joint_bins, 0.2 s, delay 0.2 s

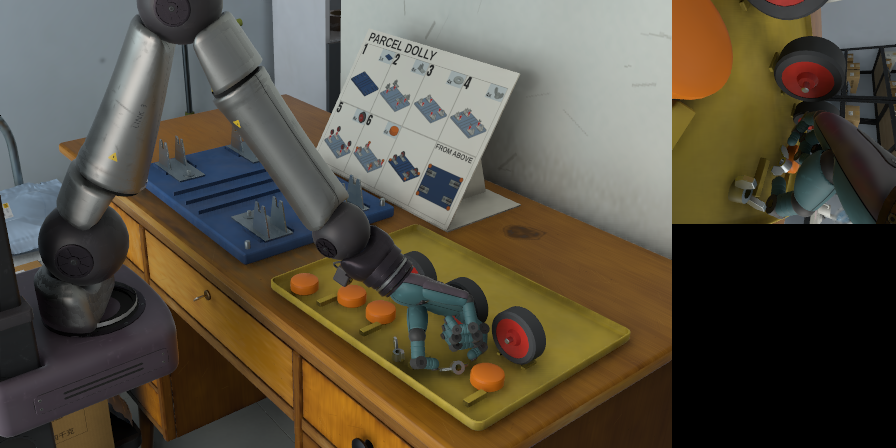R joints 35 26 -4 121 38 -23 -81, 404 -366 11, -18 -66 -73, 97 -25 -2, 28, tips 16 17 107, 16 77 107, 6 44 75, -10 40 66, -21 39 59. Torso joints 524. Base. Camera -258 -977 661, 54 71 -44, 80 -60 0

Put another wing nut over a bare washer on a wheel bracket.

128 128 128 128 128 128 128 73 128 128 128 128 128 128 128 128 128 128 128 128 128 128 128 128 128 128 128
